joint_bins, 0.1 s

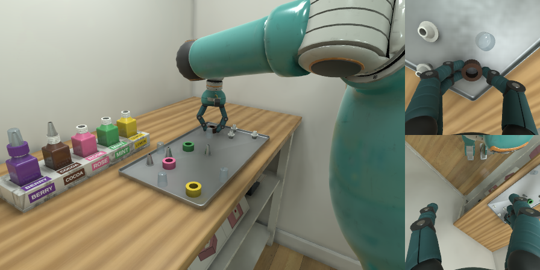R joints 112 53 -47 120 122 -108 12, 293 -84 1162, 0 0 -100, 0 100 0, 126, tips 0 -75 146, 12 74 147, -12 74 147. L joints 81 41 -66 61 -101 83 112, 595 204 823, 0 1 -100, 24 97 1, 30, tips 0 24 146, 12 -23 147, -12 -24 147. Torso joints 465. Base. Camera -246 528 1170, 87 -30 -39, -31 -95 3

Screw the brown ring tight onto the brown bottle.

128 128 128 128 128 128 128 255 128 128 128 128 128 128 128 128 128 128 128 128 128 128 128 128 28 128 124 126 128 131 127 128 131 127 128 128 128 128
